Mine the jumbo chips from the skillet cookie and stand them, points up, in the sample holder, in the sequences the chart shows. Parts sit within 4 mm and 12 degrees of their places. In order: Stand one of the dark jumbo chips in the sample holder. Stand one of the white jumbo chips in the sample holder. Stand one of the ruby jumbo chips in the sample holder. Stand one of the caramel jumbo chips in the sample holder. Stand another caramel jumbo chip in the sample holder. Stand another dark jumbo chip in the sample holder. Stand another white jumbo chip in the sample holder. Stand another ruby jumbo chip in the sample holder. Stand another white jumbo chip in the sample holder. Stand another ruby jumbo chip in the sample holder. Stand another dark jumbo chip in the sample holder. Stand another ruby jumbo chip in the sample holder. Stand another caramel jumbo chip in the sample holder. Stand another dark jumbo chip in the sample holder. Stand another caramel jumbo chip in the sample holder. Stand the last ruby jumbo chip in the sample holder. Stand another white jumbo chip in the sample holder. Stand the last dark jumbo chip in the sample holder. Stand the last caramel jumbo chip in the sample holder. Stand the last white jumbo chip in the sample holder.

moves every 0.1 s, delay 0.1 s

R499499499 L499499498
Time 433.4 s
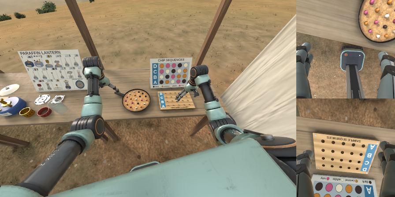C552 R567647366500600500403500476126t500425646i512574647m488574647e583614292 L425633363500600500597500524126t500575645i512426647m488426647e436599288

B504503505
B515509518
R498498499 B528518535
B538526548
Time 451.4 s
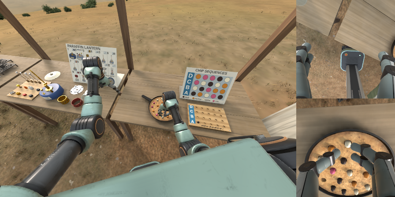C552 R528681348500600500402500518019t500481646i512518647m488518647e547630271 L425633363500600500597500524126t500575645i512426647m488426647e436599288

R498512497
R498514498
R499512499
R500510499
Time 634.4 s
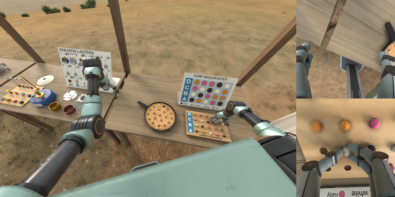C552 R632689336500600500402500518010t500486645i512513647m488513647e618597265 L425633363500600500597500524126t500575645i512426647m488426647e435599288

Rt500494500m500507500
R499498498t500495500i500503500
hold
hold
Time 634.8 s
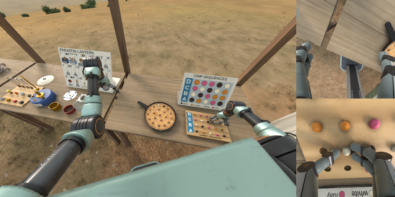C552 R632689335500600500402500518022t500479645i512518647m488519647e618596265 L425633363500600500597500524126t500575645i512426647m488426647e435599288

R500494499t500504499i500497499m500497499
R499489499t500502500i500499500m500498500
R499482499t500502500i500498500m500498500
R497478500t500500501i500501501
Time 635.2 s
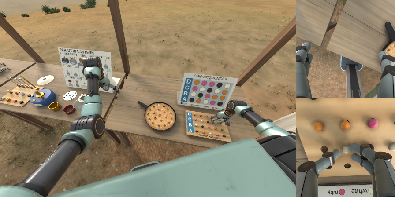C552 R632687336500600500402500518019t500481645i512516646m488518646e619595264 L425633363500600500597500524126t500575645i512426647m488426647e435599288

R490478502t500503499i500498499m500498499
R481481505t500500501i500501500m500499500
R468487511
R459493515t500499501m500501501
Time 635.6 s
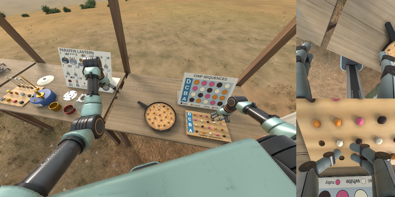C552 R627679338500600500402500518018t500482645i512516646m488517646e623588264 L425633363500600500597500524126t500575645i512426647m488426647e435599288

R453497518
R450498519
R449499519
R448499519
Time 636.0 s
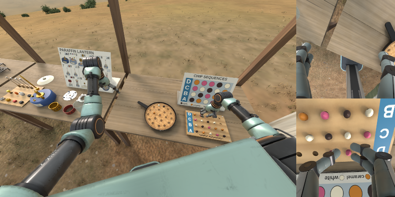C552 R607678346500600500402500518019t500481646i512517646m488518647e615600267 L425633363500600500597500524126t500575645i512426647m488426647e435599288

R450498518
R449498518
R449499519
R450499519
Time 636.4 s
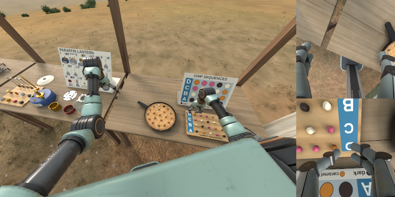C552 R585678354500600500402500518019t500481646i512517646m488518647e598614274 L425633363500600500597500524126t500575645i512426647m488426647e435599288

R451499518
R449499519
R450499518
R450499518
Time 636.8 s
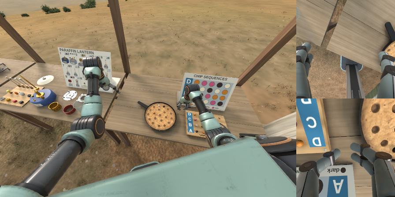C552 R564678363500600500402500518019t500481646i512517646m488518647e578621282 L425633363500600500597500524126t500575645i512426647m488426647e436599288

R450501518
R450503519
R455504517
R460503514
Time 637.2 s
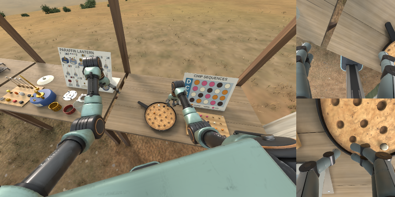C552 R544679371500600500402500518019t500481646i512517646m488518647e559621291 L425633363500600500597500524126t500575645i512426647m488426647e436599288

R472503510
R484502505
R493500501
hold
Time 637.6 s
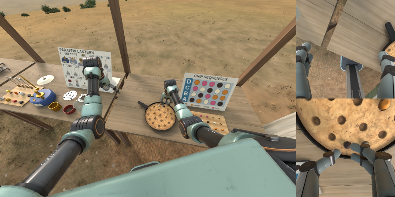C553 R533681375500600500402500518019t500481646i512517646m488518647e549618296 L425633363500600500597500524126t500575645i512426647m488426647e436599288

hold
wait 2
R500499499
R501499500
hold
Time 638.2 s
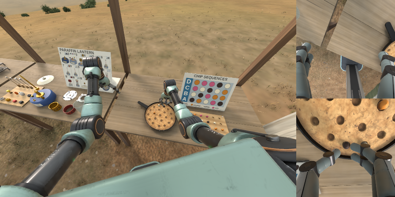C553 R533681375500600500402500518019t500481646i512517646m488518647e548618296 L425633363500600500597500524126t500575645i512426647m488426647e436599288

R501499500
hold
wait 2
R500503498
R500508498
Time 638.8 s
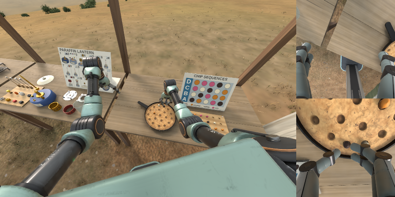C553 R533681376500600500402500518019t500481646i512517646m488518647e548618297 L425633363500600500597500524126t500575645i512426647m488426647e436599288

R500513499
R499514500
R499512499
R500509498
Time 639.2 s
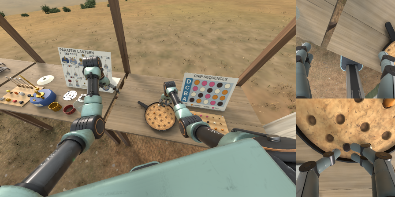C552 R533686376500600500402500518019t500481646i512517646m488518647e548617298 L425633363500600500597500524126t500575645i512426647m488426647e436599288

R501506498
R500504499
hold
hold
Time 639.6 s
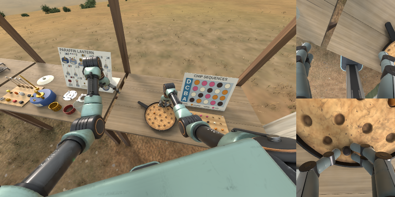C552 R533690376500600500402500518019t500481646i512517646m488518647e548617298 L425633363500600500597500524126t500575645i512426647m488426647e436599288

hold
R500500498t500506499i500495500m500494499
Rt500506500m500494500
Rt500506500i500495500
R500500499t500505500i500495500m500495500
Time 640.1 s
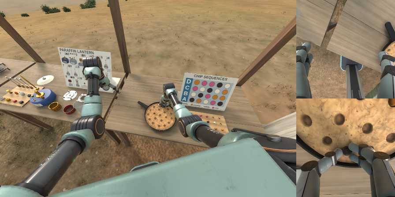C552 R533690376500600500402500518011t500486646i512513646m488514647e548617298 L425633363500600500597500524126t500575645i512426647m488426647e436599288

Rt500501500i500495500m500499500
Rt500501500i500499500m500498500
Rt500505498i500498499m500496499
Rt500509496i500495497m500493497
Rt500511495i500493497m500492496
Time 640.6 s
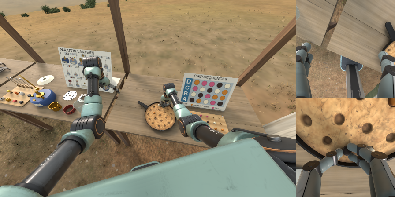C552 R533690376500600500402500518008t500487646i512511647m488512647e548617298 L425633363500600500597500524126t500575645i512426647m488426647e436599288

hold
hold
hold
R500498498i500493497
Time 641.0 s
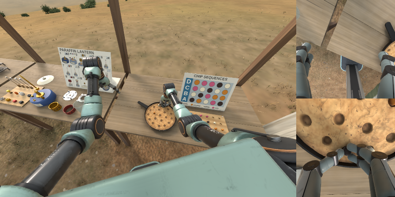C552 R533690376500600500402500518005t500489645i512511646m488511646e548617298 L425633363500600500597500524126t500575645i512426647m488426647e436599288

R500497498
R500495499
R500494499
R500491499
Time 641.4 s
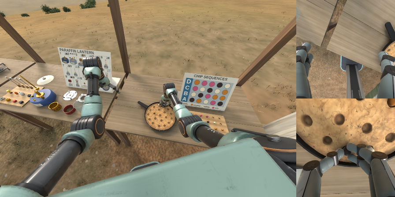C553 R533689376500600500402500518005t500489645i512510646m488511646e548617298 L425633363500600500597500524126t500575645i512426647m488426647e436599288

R501488498
R506484497
R514481495
R526481492
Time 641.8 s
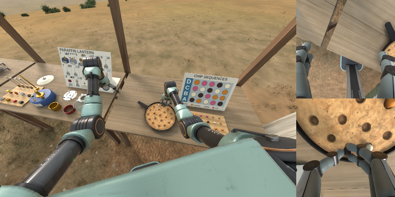C553 R535684375500600500402500518005t500489645i512510646m488511646e549618297 L425633363500600500597500524126t500575645i512426647m488426647e436599288

R538483488
R547489486
R551494485
R552498485
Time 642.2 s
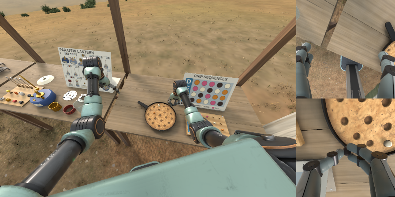C552 R552678370500600500402500518005t500489645i512510646m488511646e561621292 L425633363500600500597500524126t500575645i512426647m488426647e436599288

R553499484
R552499484
R552499485
R552499485
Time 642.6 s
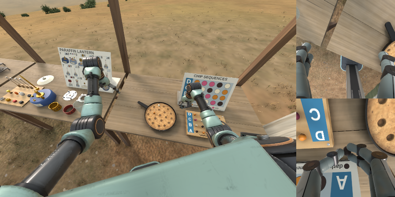C552 R574678364500600500402500518005t500489645i512510646m488511646e579619285 L425633363500600500597500524126t500575645i512426647m488426647e436599288

R552499484
R551498484
R551498484
R552499484
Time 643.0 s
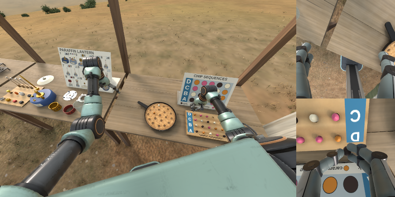C552 R596678358500600500402500518005t500489645i512510646m488511646e597613279 L425633363500600500597500524126t500575645i512426647m488426647e436599288

R551500485
R552501485
R551502484
R546503485
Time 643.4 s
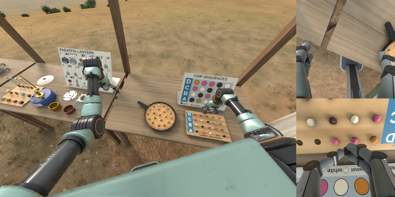C552 R618679352500600500402500518005t500489645i512510646m488511646e609603275 L425633363500600500597500524126t500575645i512426647m488426647e435599288

R541504487
R528503491
R517501494
R507499497
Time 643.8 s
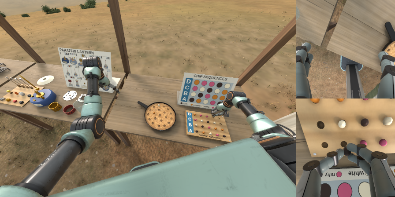C552 R633681348499600500402499518005t500489645i512510646m488511646e614598274 L425633363500600500597500524126t500575645i512426647m488426647e435599288

hold
R499499498
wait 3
R499498498
R498498498
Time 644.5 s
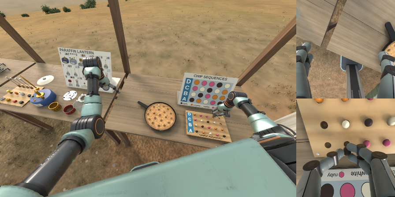C552 R635681348500600500402500518005t500489645i512510646m488511646e614598274 L425633363500600500597500524126t500575645i512426647m488426647e435599288

hold
hold
hold
R499502499
R500507499
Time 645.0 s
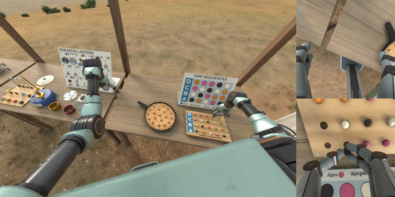C552 R635681348500600500402500518005t500489645i512510646m488511646e614598274 L425633363500600500597500524126t500575645i512426647m488426647e435599288

R499512499
R499513499
R499512499
R499509498
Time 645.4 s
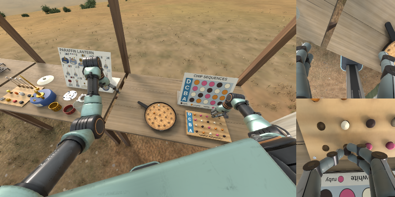C552 R635686348500600500402500518005t500489645i512510646m488511646e611601276 L425633363500600500597500524126t500575645i512426647m488426647e435599288

R499505498
R500502499
R500501499
R499500498
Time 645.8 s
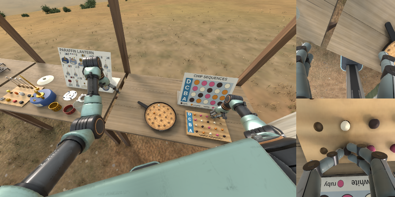C552 R635689348500600500402500518005t500489645i512510646m488511646e609602277 L425633363500600500597500524126t500575645i512426647m488426647e435599288

Rt500509497i500492497m500494498
hold
Rt500507498i500494498m500495499
Rt500502499i500498499m500498499
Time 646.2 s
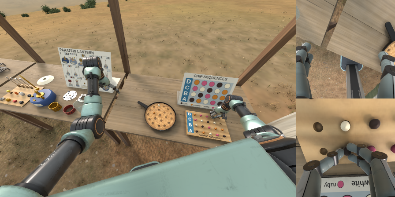C552 R635689348500600500402500518005t500489645i512510646m488511646e609602277 L425633363500600500597500524126t500575645i512426647m488426647e435599288

Rt500499500i500501500m500500499
Rt500498500i500502500m500502500
Rt500496500i500503500m500503500
Rt500495500i500504500m500504500
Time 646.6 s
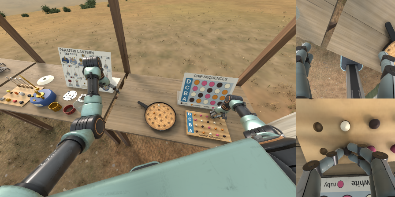C552 R635689348500600500402500518008t500488645i512512647m488513646e609602277 L425633363500600500597500524126t500575645i512426647m488426647e435599288

R499498499i500504500
Rt500496500i500502500
hold
Rt500499500i500501500
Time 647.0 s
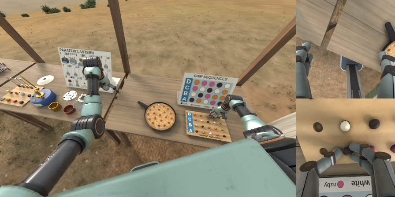C552 R635689348500600500402500518017t500482645i512516647m488517646e609602277 L425633363500600500597500524126t500575645i512426647m488426647e435599288

hold
R500494498
R500488498i500501500m500501500
R499482499
R497478499
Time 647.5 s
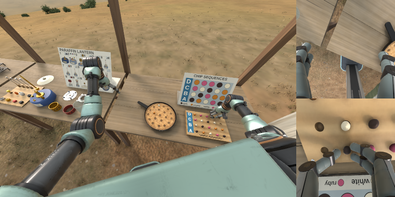C552 R635687347500600500402500518018t500482645i512517647m488517646e610601276 L425633363500600500597500524126t500575645i512426647m488426647e435599288

R488478499
R478480500
R464487502
R453493503
